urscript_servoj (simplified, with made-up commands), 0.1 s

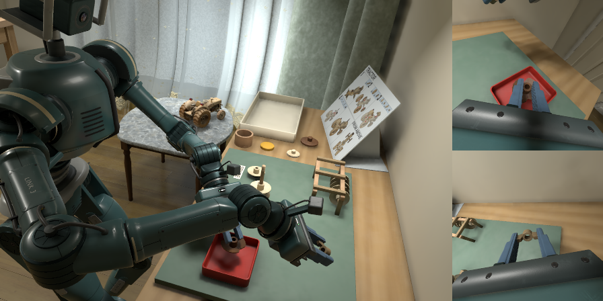R joints 79 50 -76 82 -113 44 -154, 684 -266 1012, 75 24 -61, 24 -97 -9, 37. L joints 48 0 -59 89 -147 56 12, 504 -190 940, 45 -70 -56, -83 -55 1, 18. Torso joints 382. Base. Camera 520 -787 1527, -7 85 -51, 99 13 7
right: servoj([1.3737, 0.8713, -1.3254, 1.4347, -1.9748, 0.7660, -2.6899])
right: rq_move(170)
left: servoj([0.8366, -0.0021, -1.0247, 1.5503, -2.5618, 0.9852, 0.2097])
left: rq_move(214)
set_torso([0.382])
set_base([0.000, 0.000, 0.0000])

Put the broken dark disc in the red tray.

right: rq_move(192)
left: servoj([0.8239, -0.0021, -1.0321, 1.5384, -2.5699, 0.9650, 0.2055])
left: rq_move(252)
